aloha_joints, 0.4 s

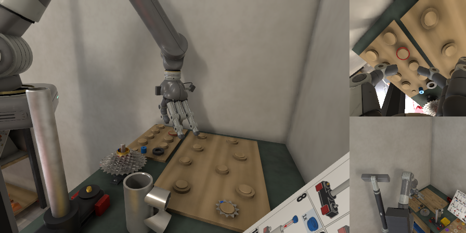R joints 11 28 4 114 -15 44 70, 550 -66 63, -1 0 -100, 7 -100 0, 45, tips 0 -35 158, 30 123 158, 0 33 160, -30 123 158. Torso joints 721. Camera 259 -678 320, 43 85 -31, 90 -44 4
[0.188, 0.490, 0.064, 1.997, -0.254, 0.761, 1.219, 0.30, 0.000, -0.035, 0.158, 0.030, 0.123, 0.158, 0.000, 0.033, 0.160, -0.030, 0.123, 0.158, 0.721]

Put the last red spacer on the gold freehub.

[0.176, 0.563, 0.091, 1.944, -0.270, 0.732, 1.155, 0.29, 0.000, -0.035, 0.158, 0.030, 0.125, 0.157, 0.000, 0.033, 0.159, -0.030, 0.125, 0.157, 0.721]
